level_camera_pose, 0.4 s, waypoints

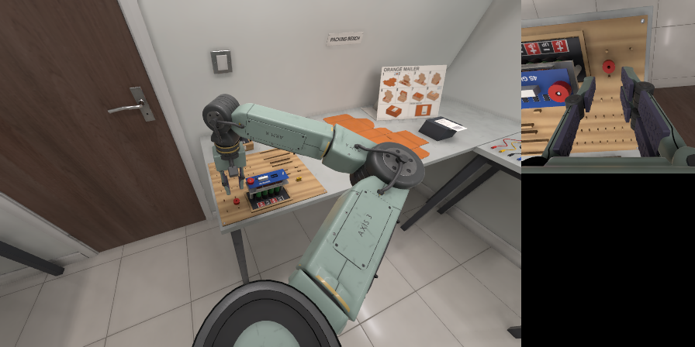R -87 424 382, 0 100 0, -96 0 -26, 32. Base. Head 4 44. Camera 518, 0 70 72, 100 0 0
R478606346500600500404500474032 B500500500 E500500

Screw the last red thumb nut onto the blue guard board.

R478623345500600500404500473032 E499500
